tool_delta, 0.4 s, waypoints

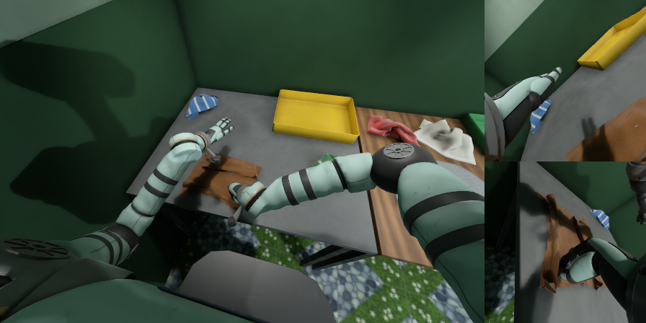R -34 590 256, 0 100 1, -51 -1 86, 1, tips 13 33 104, 18 47 105, 4 46 105. L -86 491 443, 21 92 32, -29 37 -88, 25, tips 47 -87 62, 22 -121 81, 4 -129 86. Base. Head 14 49. Camera 1382, -2 81 58, 100 2 0

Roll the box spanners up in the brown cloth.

R503497500500500500501t500498501i500499500m500500500 L500500500500500500501t500500500i500501500m500500500 B500500500 E499500
